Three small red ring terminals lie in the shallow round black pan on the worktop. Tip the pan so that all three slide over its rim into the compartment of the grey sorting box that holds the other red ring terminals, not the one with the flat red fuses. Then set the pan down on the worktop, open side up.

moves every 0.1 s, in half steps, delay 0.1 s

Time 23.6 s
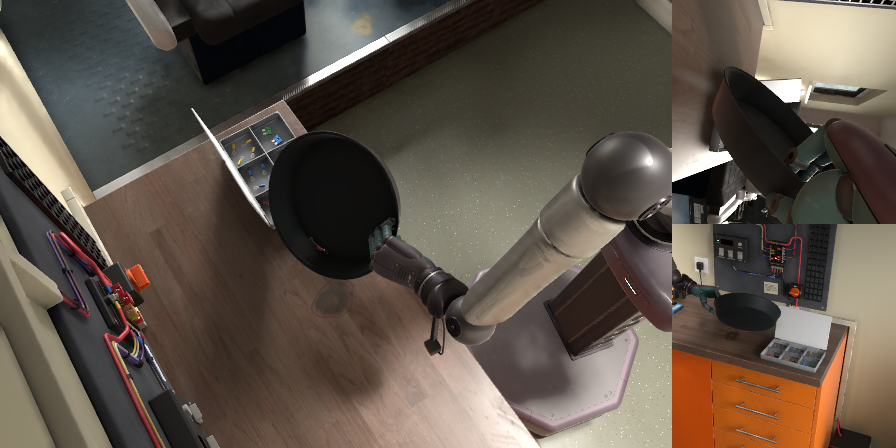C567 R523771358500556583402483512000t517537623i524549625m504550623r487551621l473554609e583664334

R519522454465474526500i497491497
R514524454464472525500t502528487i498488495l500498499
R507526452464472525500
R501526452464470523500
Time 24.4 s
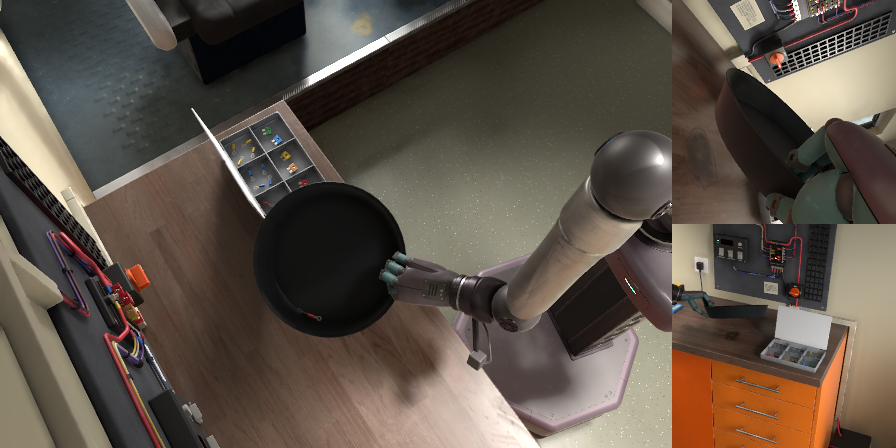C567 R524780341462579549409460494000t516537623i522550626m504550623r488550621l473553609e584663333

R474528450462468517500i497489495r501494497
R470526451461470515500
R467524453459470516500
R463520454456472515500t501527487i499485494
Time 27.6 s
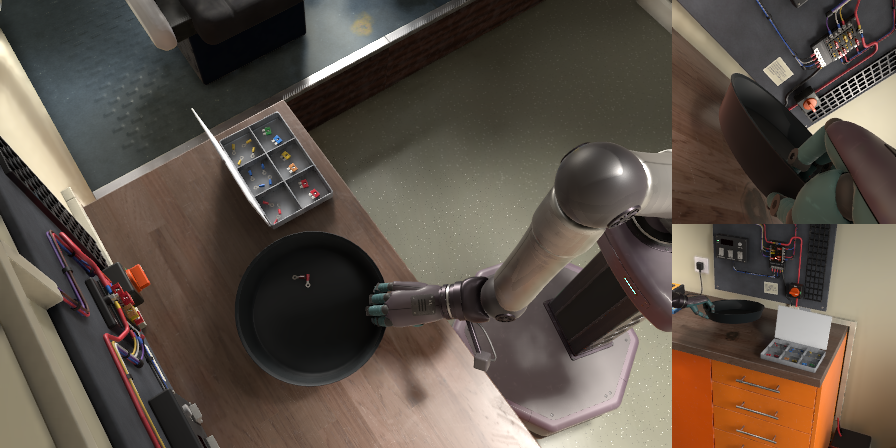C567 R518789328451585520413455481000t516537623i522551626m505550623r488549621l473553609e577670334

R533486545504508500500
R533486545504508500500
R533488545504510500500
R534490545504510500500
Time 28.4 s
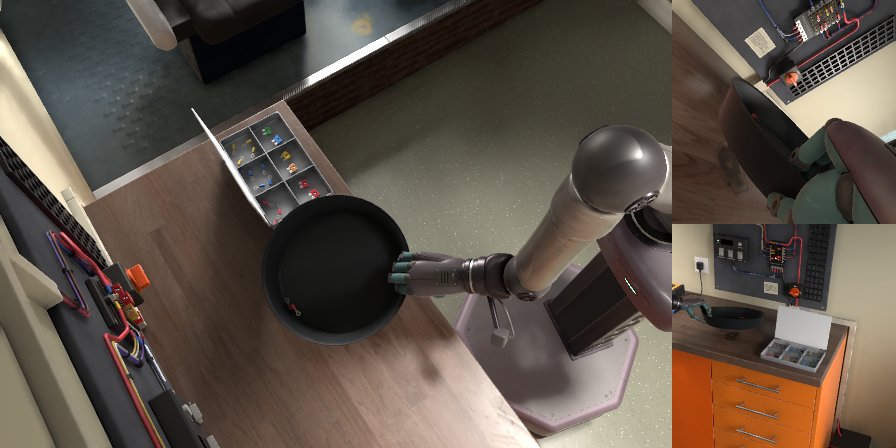C567 R529785343456585530410457487000t516537623i520550625m504550623r488549621l473552609e580665336

R529492547506510500500i497492497m501496498r501492495e499492513
R529492547504510500500e499494513
R526494546504510500500i500486494l501499500e501496508
R526494546504510500500e499496509
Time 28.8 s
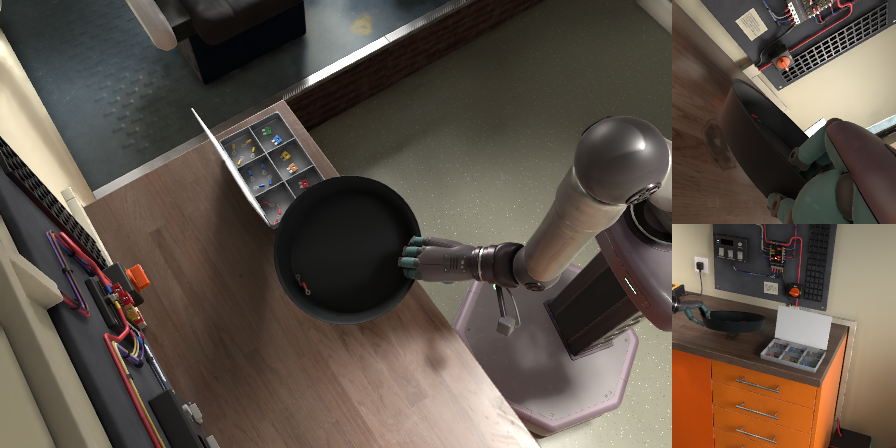C567 R533784349458584534409459491000t515537622i520551626m504550623r488549620l473552608e581663338

R526494546504510500500t497525489i498487495m500494497l501500500e498496507
R526494550504510500500t497526488i496492497m500495497e497496508
R524494551503512501500
R525494553503512501500
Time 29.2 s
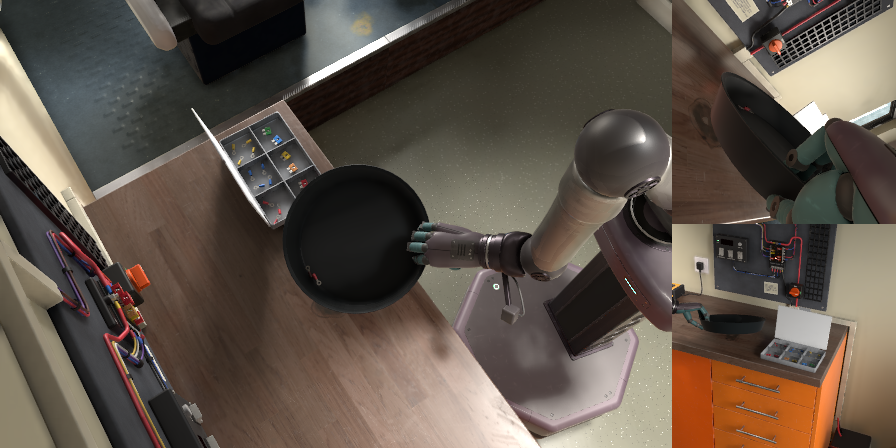C567 R537784358461584538409460495000t515536623i524549625m505549623r488549620l474553609e581663340

R523496553504512500500i498488495m500496498
R522496556504512500500
R519496559504514499500
R515496561504514499500i497490496r502491495
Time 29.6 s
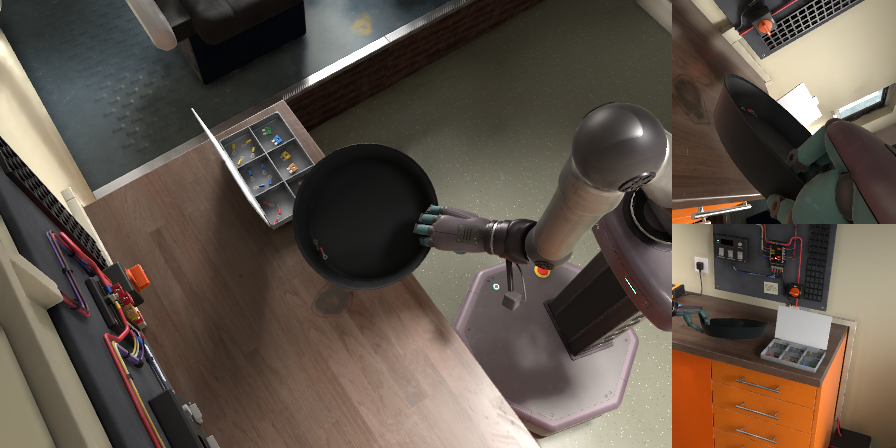C567 R541783366464583542408460501000t515536623i523550625m504549623r488549620l473553609e580663342

R510496565504514499500
R505496567504514500500
R496496568504514500500t498526489i498487495r501492495
R485498566506512500500
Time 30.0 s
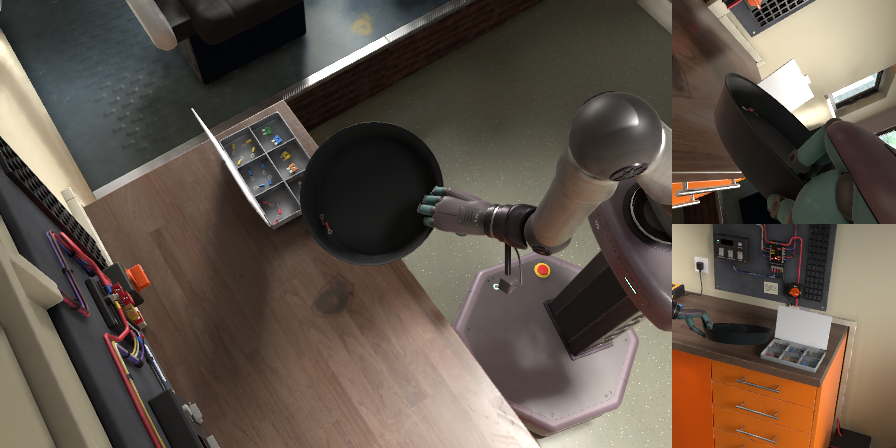C567 R543783376469583546408462507000t515536623i521550626m504549623r489549620l473553609e579662346

R475498563506512498500
R464498557506510498500i498490495
R455496550506508498500
R446494538507506497500
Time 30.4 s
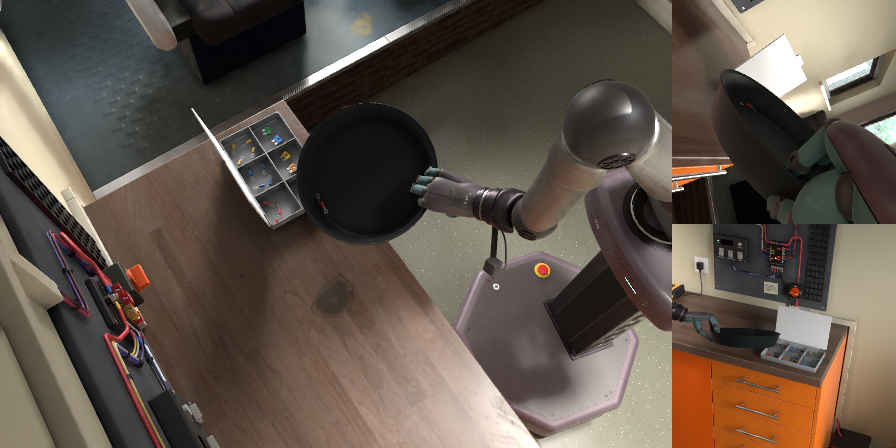C567 R540783386474583550408463512000t515536623i522549625m504549623r489550620l473554609e578662350

R443492529509504496500i499487495
R438486518512504493500
R440482511517504489500
R439474502522506485500
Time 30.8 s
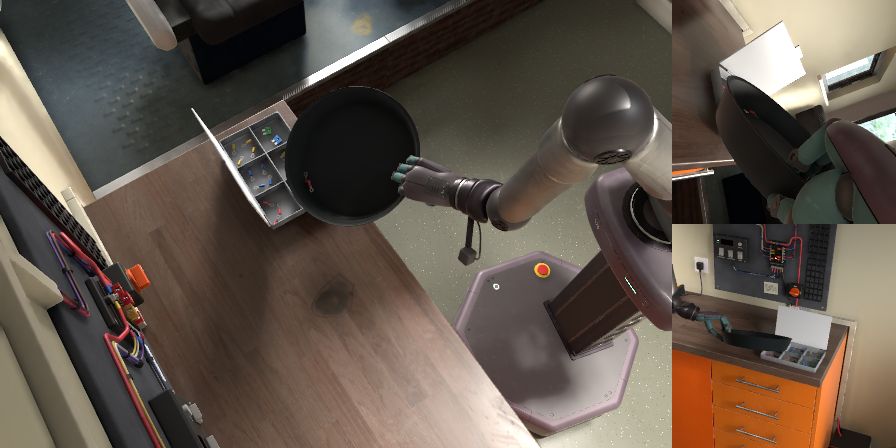C567 R531782392478581554407466514000t515537623i522550626m504550623r489550620l474553609e579662350

R441470497527508481500t499526488i498490495r500491494
R443466490531508479500
R446466487534508476500
R447466484535508474500
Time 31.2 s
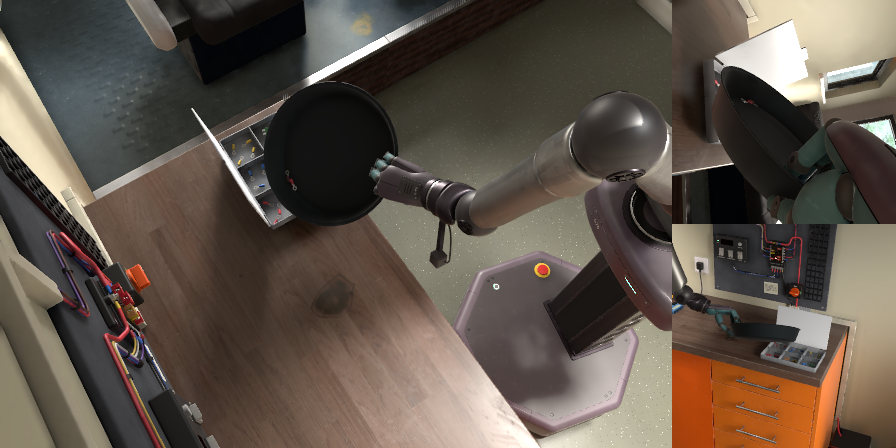C567 R523779393487576563405473513000t515536623i522549625m504550623r488550620l474554609e581662343

R451466485537510473500
R454470486539510472500
R458474486539510474500
R463478487539510474500
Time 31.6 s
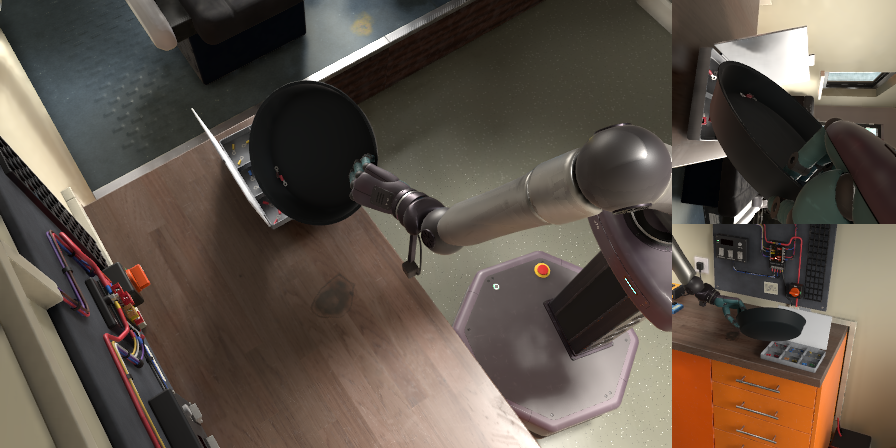C567 R513772391503562579402486514000t514535623i521548625m504549623r487551620l473554609e581665335

R467482487537510475500t501527488i499493497m500496498r502490494l500498499
R472486489536512477500
R476490492534514478500
R480492493531514481500
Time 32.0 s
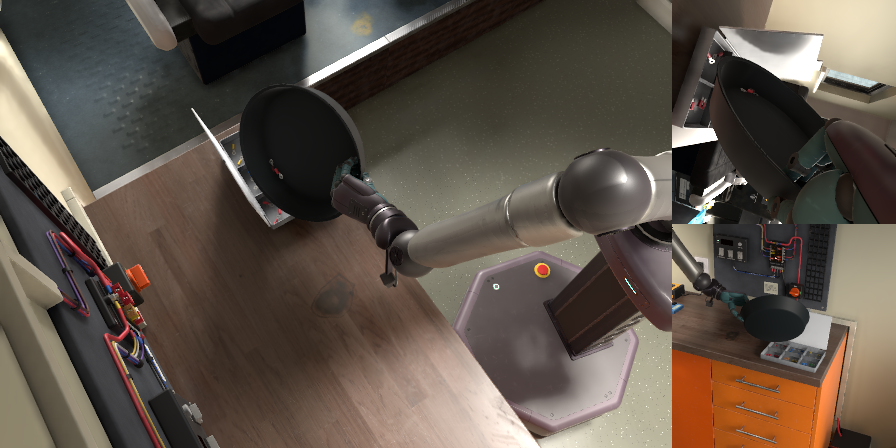C567 R508769389515543589402497518000t514535623i521547625m504549623r487551620l473554609e577671331

R483494496527514485500m500497499r503489493l500499500
R490494497520510490500
R493494498514508492500
hold
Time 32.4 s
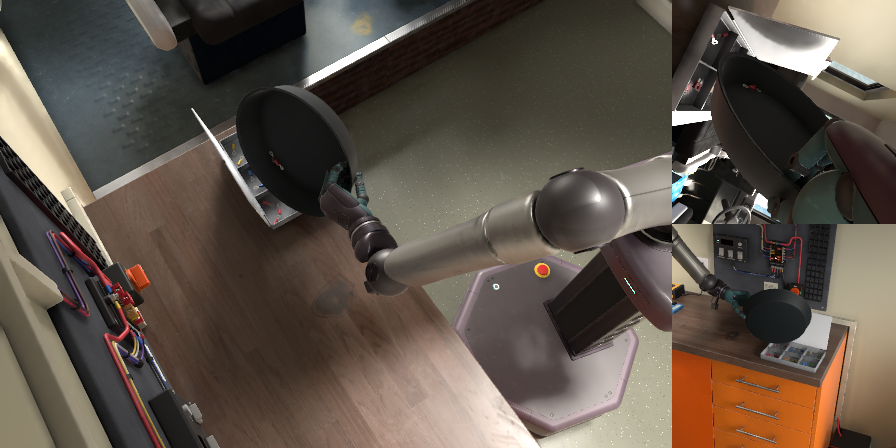C567 R505767388526528593403504526000t514535623i521547624m504549624r487551620l473554609e572678329

hold
hold
hold
hold
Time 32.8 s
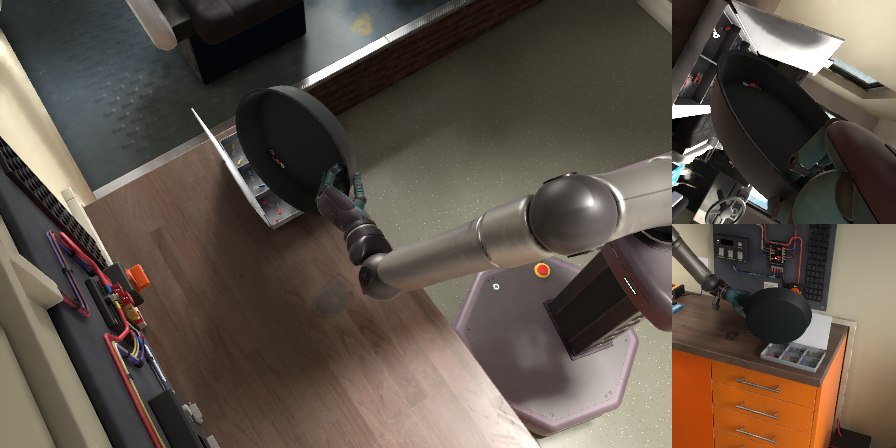C567 R505767388528524593404506528000t514535623i521547624m504549624r487551620l473554609e571680329

R501494502500500500500
R501490504496500495500
R502480506491498488500
R504472509485496484500
R503466514483496479500
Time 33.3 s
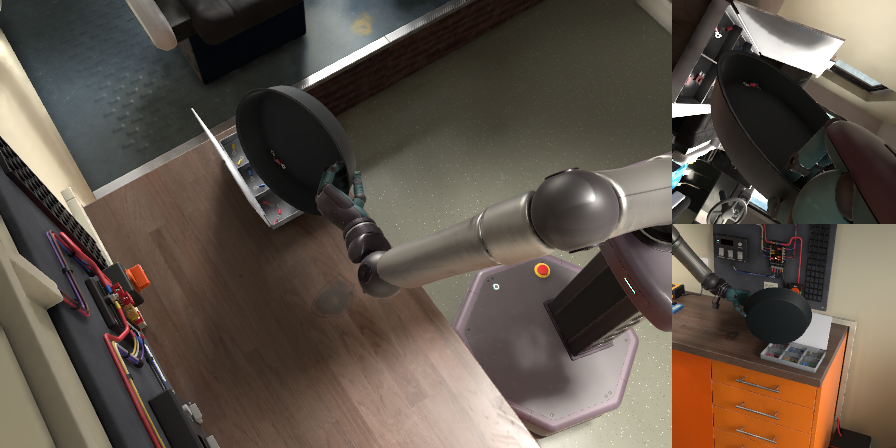C567 R505766388529525592404509527000t514535623i521547624m504549624r487551620l473554609e572678330

R503464518480496476500
R501464519479496474500
R500464522479496474500t502528488i499494497r503488493l500498499
R495466519481498473500
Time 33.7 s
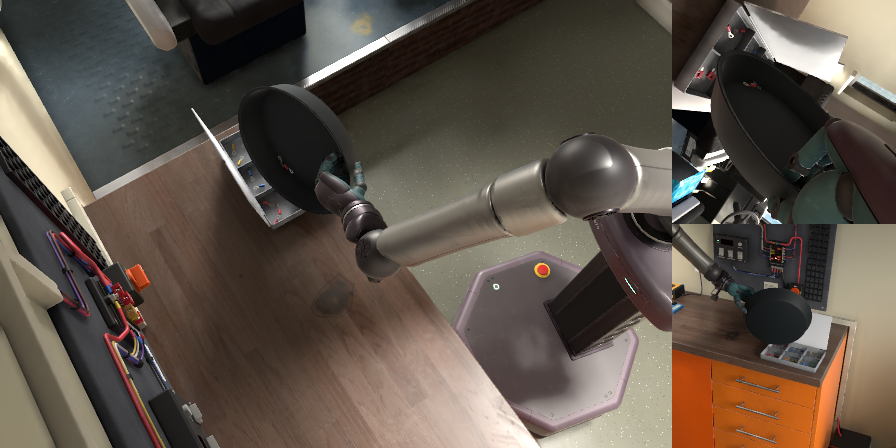C567 R505761391531531590406525523000t514535623i521547624m504549624r487551620l473554609e575670338

R491468514485498472500
R485476506494502474500
R483484496502504478500
R482494488510506481500
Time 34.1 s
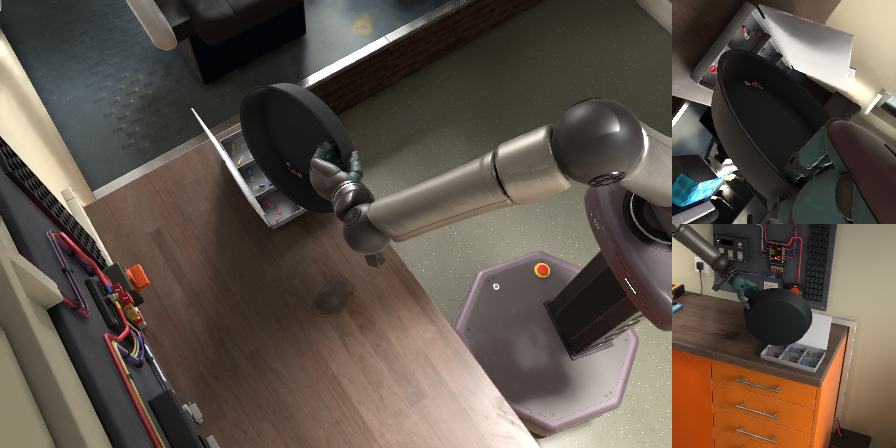C567 R504757393534534587410539520000t514535623i521547624m504549624r488551620l473553609e576666346

R483498485513506484500
R483500485516506487500
R485500484517508489500
R485500482519508488500
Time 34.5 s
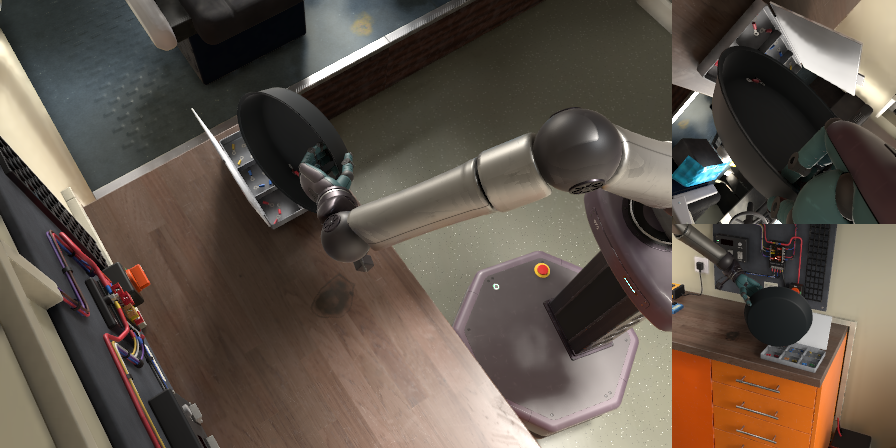C567 R501755391540526588416548524000t514535623i521547624m504550624r488550620l473553608e571671345

R485498482520506490500
R486500480521506492500
R489502476522504496500
R492506475523504499500
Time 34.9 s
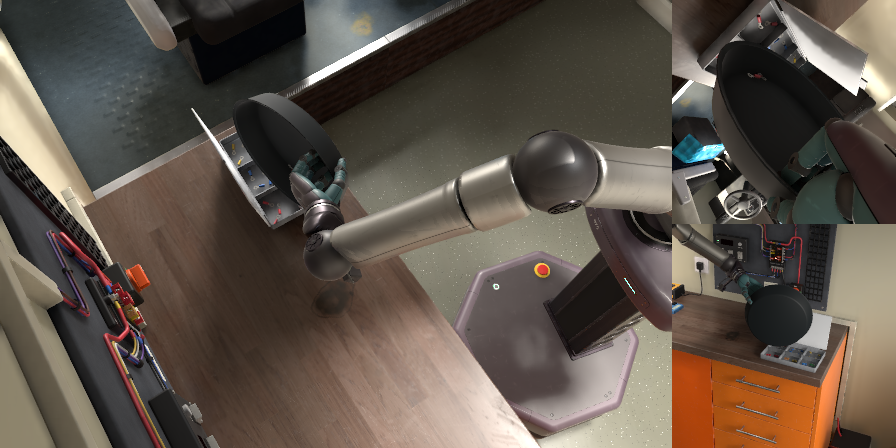C567 R498755388545515588420551532000t514535623i521547624m504550624r488551620l473553608e567679342

R495508476522504502500t503528487m501496498r502489493l499500500
R497508482520502503500
R499508487516502502500
Rt503529487m500496497r499492494l500499500
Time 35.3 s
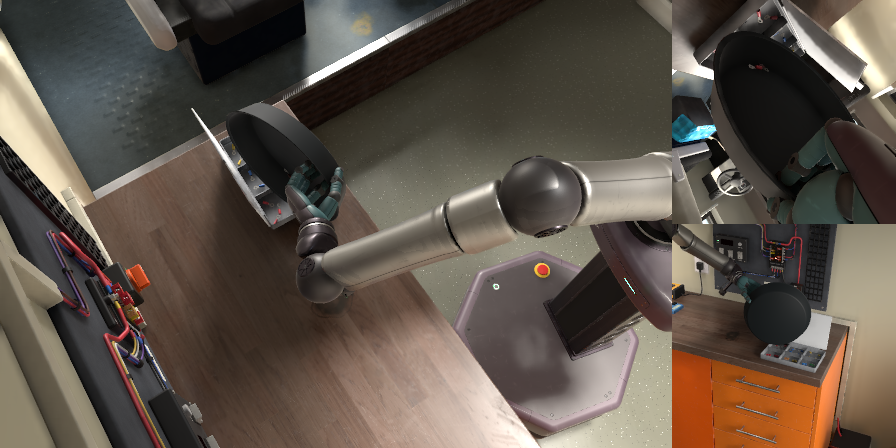C567 R497756384548503588422548541000t514535624i521546624m504549624r490551619l472553608e564686337

R501502497
R502498499503500503500
hold
hold
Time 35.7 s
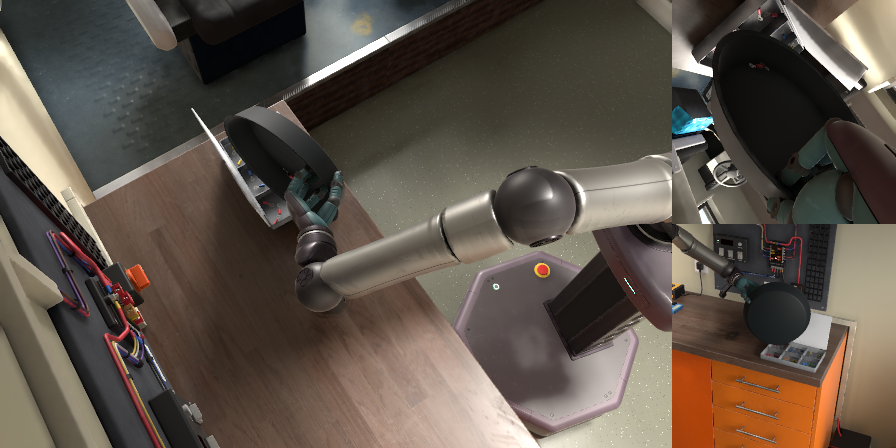C567 R497757383548500588422546543000t514535623i521546624m504550623r487551619l472553609e563688336

hold
R501500497504502500500
R502500493506502500500
R501502485511502500500e494530479
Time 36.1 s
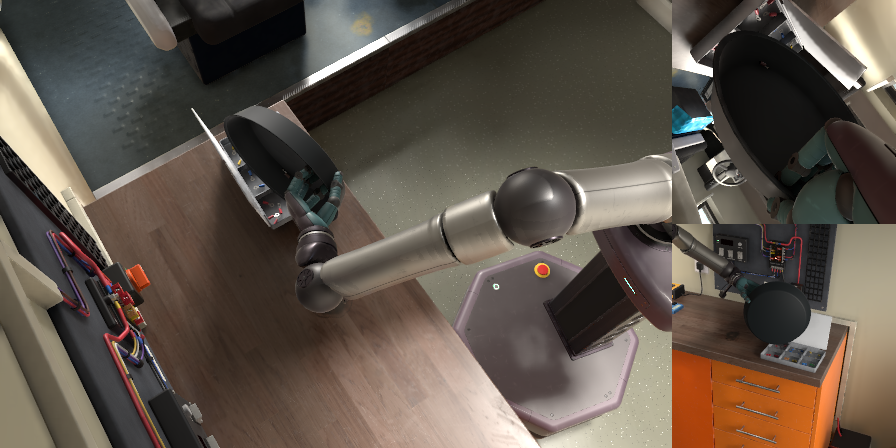C567 R497757383548499588422545543000t514535623i521546624m504550623r487551619l472552609e563689335

R500504478515502501500e494538472
R500506478519504499500e493548471
R498506479520504501500
R498508484520502501500
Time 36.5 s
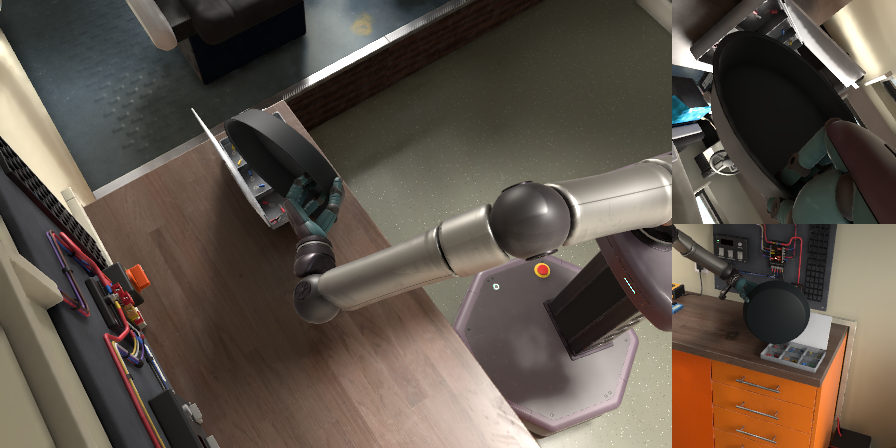C567 R496757380549493587423543547000t514535623i521546624m504550623r487551619l472552609e562694332

R499510486520502501500
R502510482522500500500
R504510481522502500500
R504508483518500502500t504529487m501496499l501499500
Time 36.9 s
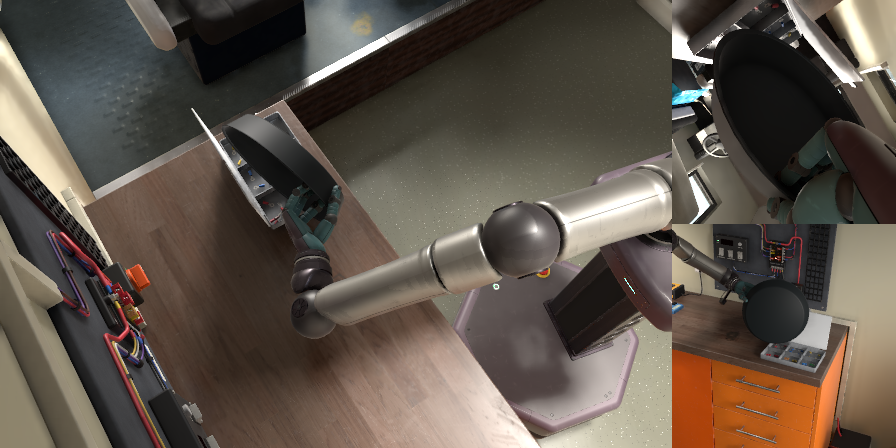C567 R496759377550484585424538553000t514535624i521546624m504550623r487551619l472552609e560701329

R504508488513500501500
R504504494509500501500
Rt505529486m500495497
hold
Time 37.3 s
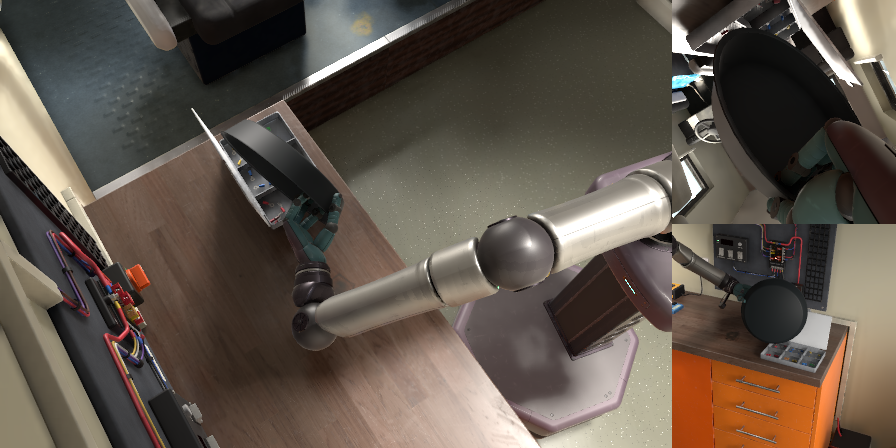C567 R496760374551477583424534556000t514535624i521546624m505550624r487552619l473552609e560706326

hold
R510496505500500504500
R519492510494498507500m500496498l500499500
R536490516487496511500
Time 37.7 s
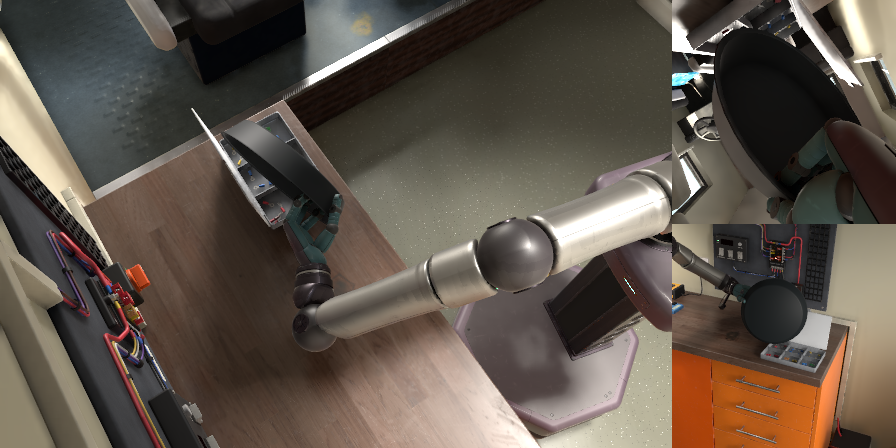C567 R496760374551476583424533556000t514535623i521546624m504550623r487551618l473552609e560707326

R551488521481494516500
R565486524472492522500
R574486525466488524500
R578488523463484525500e567372517
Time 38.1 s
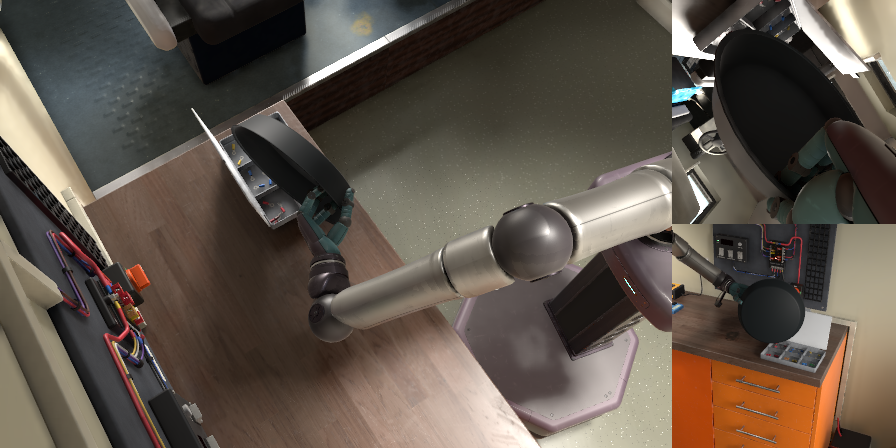C567 R503759377549488586420533550000t514535623i521546624m503550623r487551618l473552609e564694327

R576492520461480526500r502491495l500498499e572378519
R570496514461478526500e575388522
R565498511461476528500e577400526
R560502507461476528500e575410527
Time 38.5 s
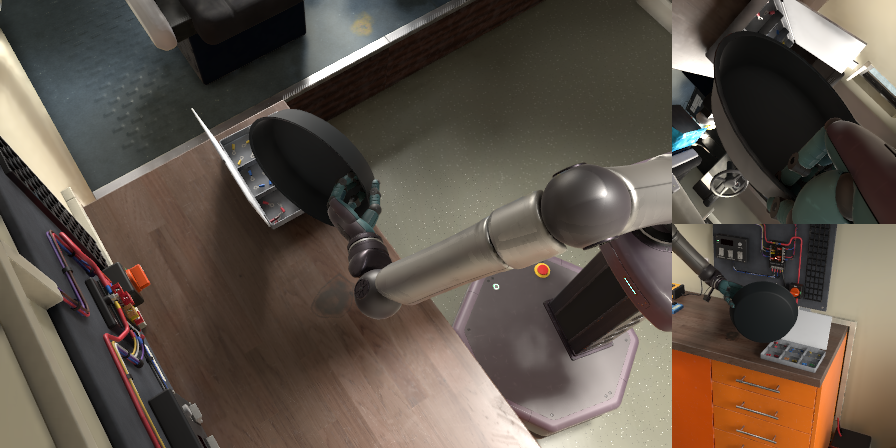C567 R513759380542510590412531537000t514535623i521546624m503550623r488551618l473552609e575673330

R557504504463476527500e575420527
R554506501463476525500e573428527
R551506498463476525500
R549506494461478528500
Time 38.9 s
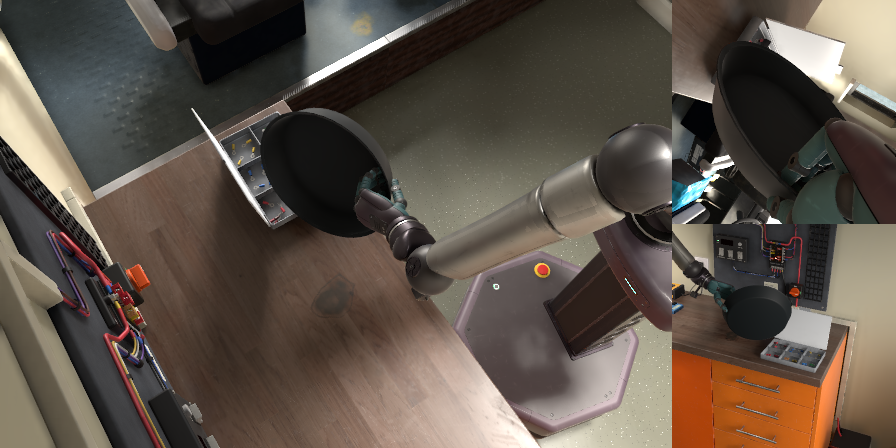C567 R521760381526534591405523519000t515535623i521547624m503550623r488551618l473552609e587660334

R548506490460480529500
R543508483460482529500
R538510477460484529500
R531516469460486530500
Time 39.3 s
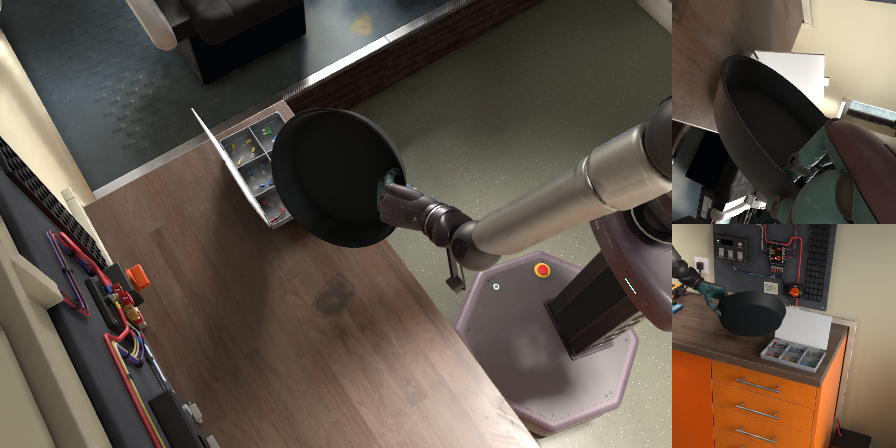C567 R529762379506557582400509501000t515536623i521548625m503550623r488550618l473552609e598651339

R524520463460486530500
R514526454458484531500i499492496r501493496
R507528446458484531500
R497534437458484531500
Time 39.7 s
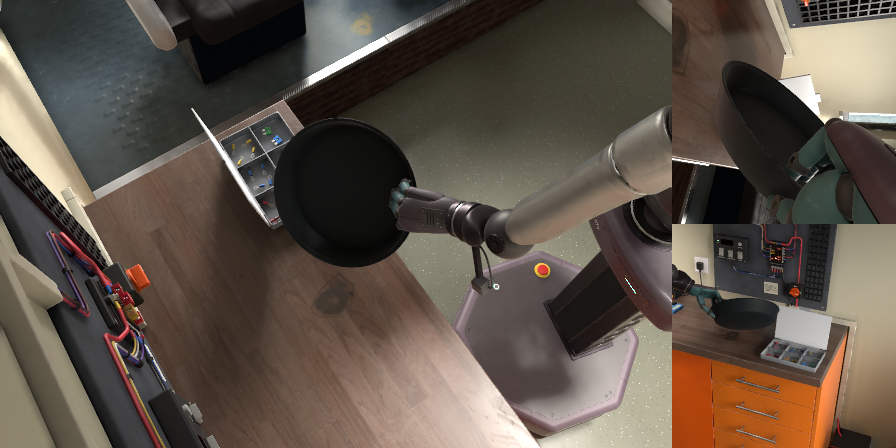C567 R532766373489573567401493492000t515536623i521548625m503549623r488550618l473552609e602648342

R488538430460482529500
R477544419458480529500
R467548410457480527500
R457552401457480527500
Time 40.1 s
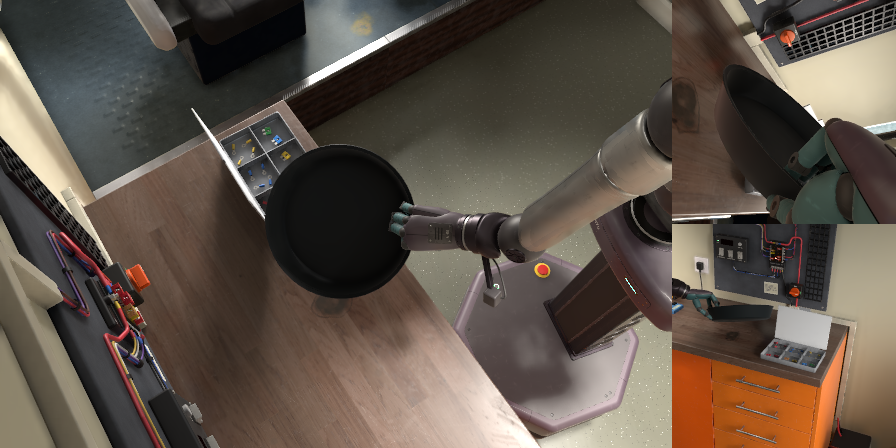C567 R529773361472583548404475487000t515536623i520548625m504549623r488550618l473552609e596651344

R448556394459480527500
R441560392462480523500
R436562392466480522500e409590486
R435566392469482519500e414594484
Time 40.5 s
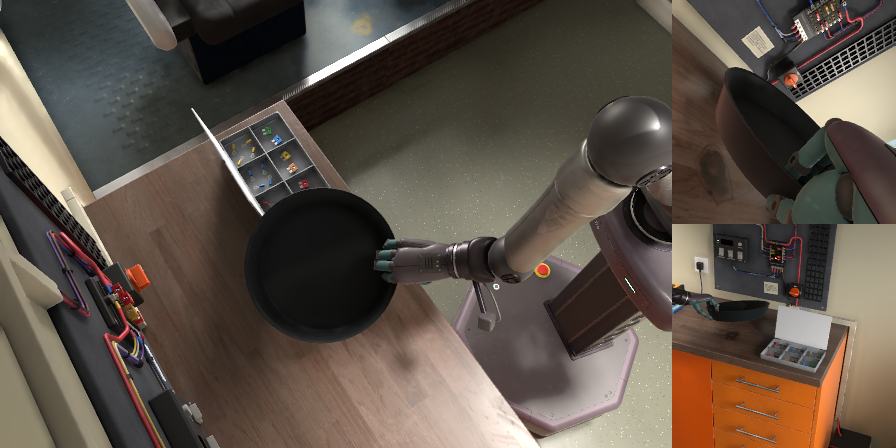C567 R520782344456586525410459484000t516536623i521548625m504549623r488549618l473551608e582661342

R433568395472484517500t502528487i499490496r501495497
R435574399475486514500
R437576404479488512500
R447574418485492510500
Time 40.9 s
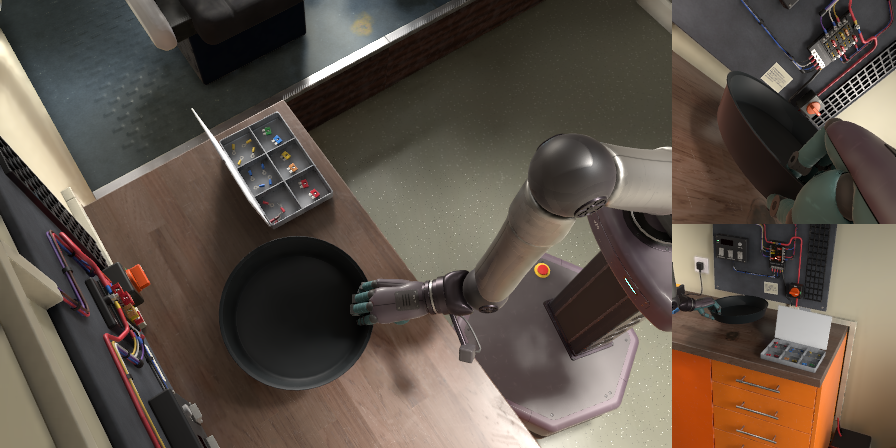C567 R509793326447585507416449483000t516536623i520549625m504549623r489549618l473551608e569676339

R457566433490494508500
R471552453494496507500
R482538470
R489524483
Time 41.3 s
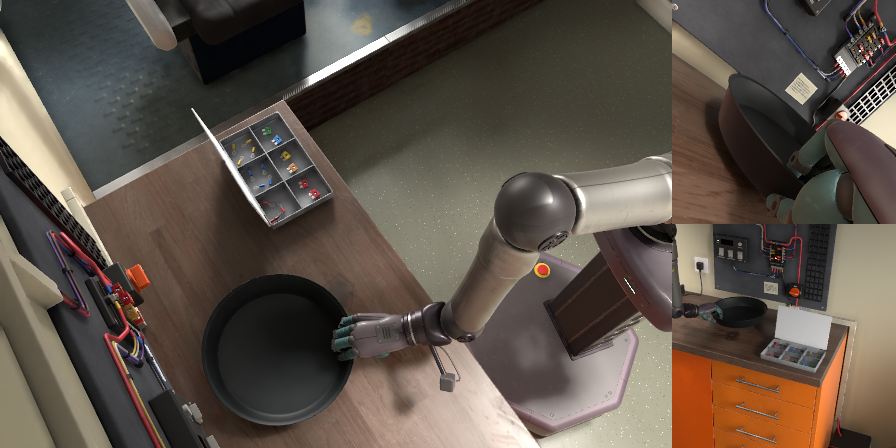C567 R501804314444583499418445483000t516536623i520549625m504549623r489549618l473551608e562690334

R494516490499500503500
hold
hold
Rt501528488i500488495r500496498l500499500
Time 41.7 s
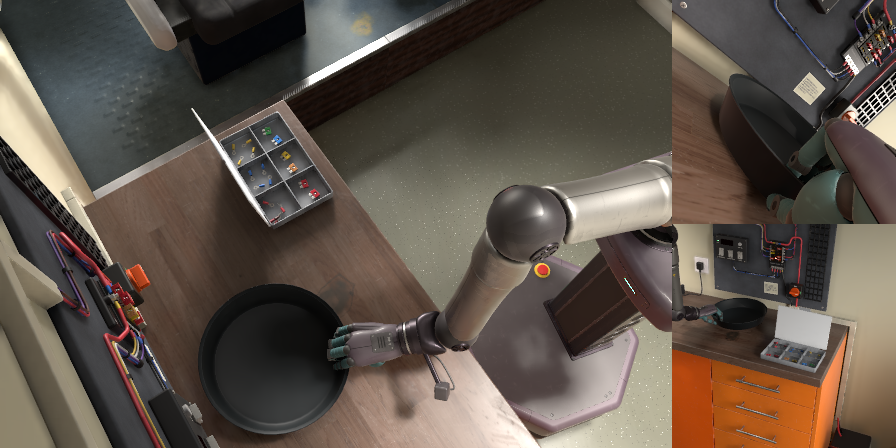C567 R499808311443582498419444484000t516536623i520549625m504549623r489549618l473551608e561695333

hold
hold
R501498502500500494500
R499498503499500487500t500520492i499492497m501497499r501497498
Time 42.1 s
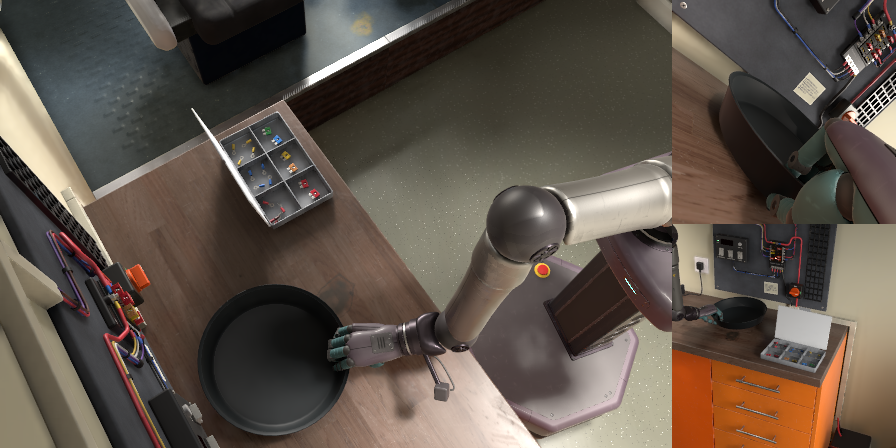C567 R499808311443582498419444484000t516536623i521550625m504549623r488549618l473550609e561695333

R499496503499500487500t500507498i500497499m500499500r500499499
R499496503t500499500i500501500m500501500r500501500l500501500
R501496502t500497500i500505501m499503500r500503500l499502500
R501494502t500496500i500507502m499506500r500504500l499504500
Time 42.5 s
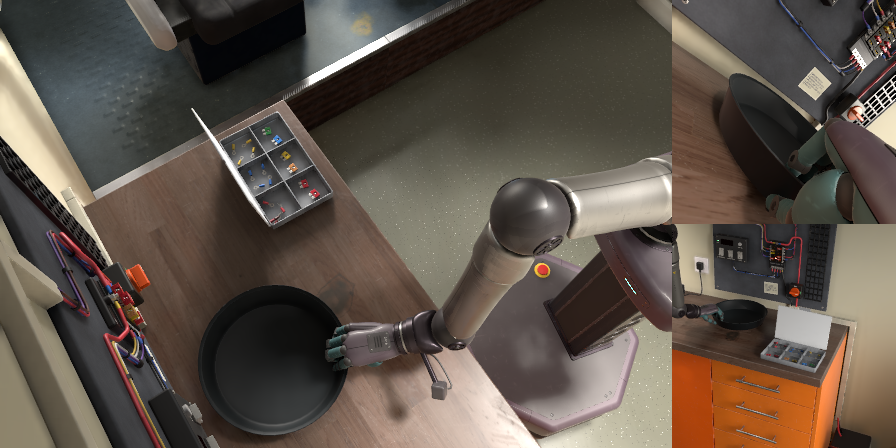C567 R499808311449586498415449484000t516535624i521550626m504550624r488550618l473551609e562692334

R501492502t499486500i501520499m500515501r499516502l499515501
R501492502t499485500i500517498m500516501r499515503l499514501
R503490501t499490500i500513498m501512501r500512503l500514500
R505492502t500493501i500505500m501506501r500506502l500508500
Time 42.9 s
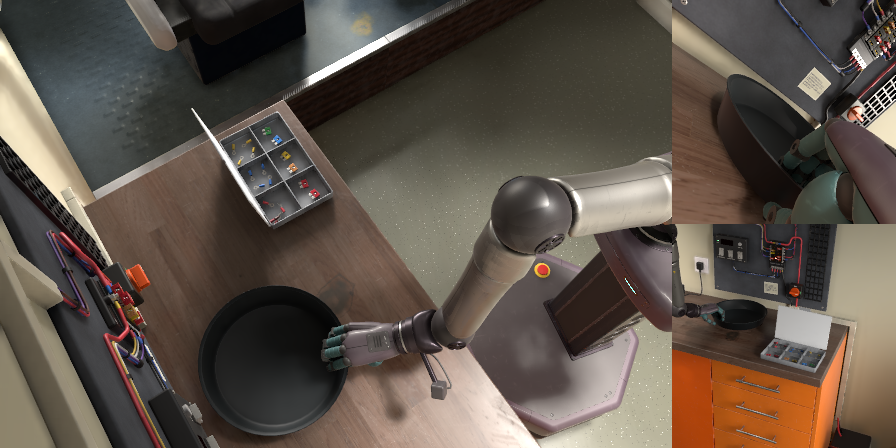C567 R499807311449586498415449484023t515526623i521564626m503563624r487563620l472563609e562691334

R507486502t500495502i500501501
R507478502t500489501i500506500m500507501r500508500l500509500
R511464502t500492500
R515450501t500500499
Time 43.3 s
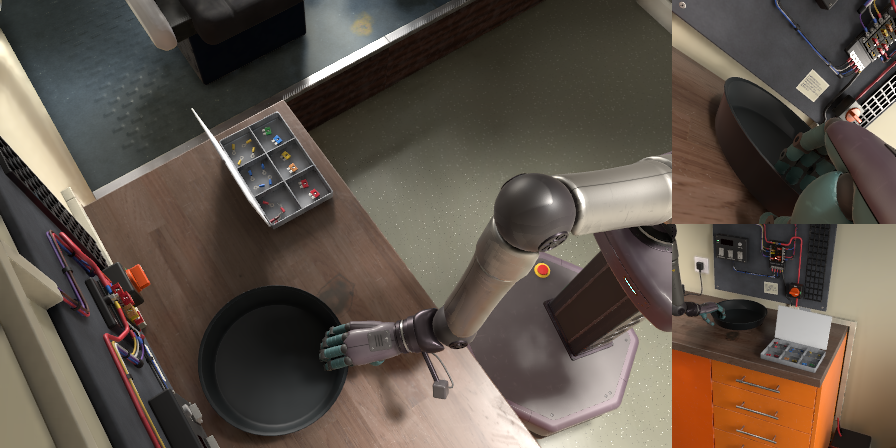C567 R500806311449586498415449484035t515519624i521570626m504569625r487569622l472571609e563689334

R522430500t500504500
R528416500t500505500
R530406499
R530406499
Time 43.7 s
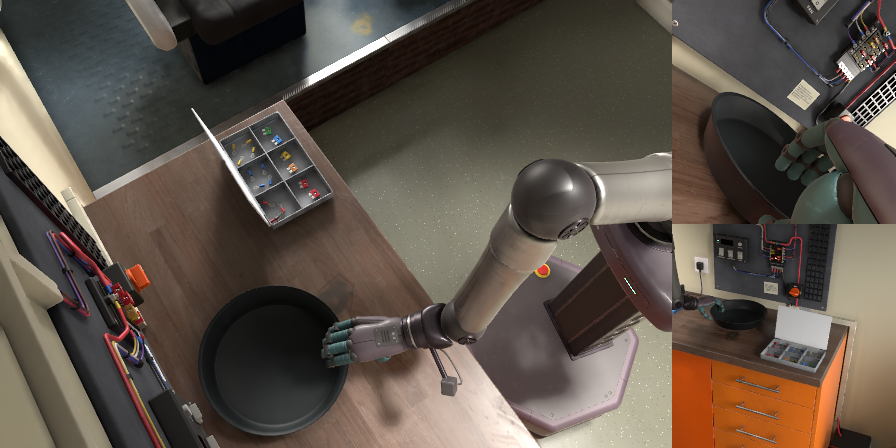C567 R502797311449586498416449484043t515517624i521575625m504575626r488575621l472578609e568680335

R523422499
R520442501
R511464502
hold
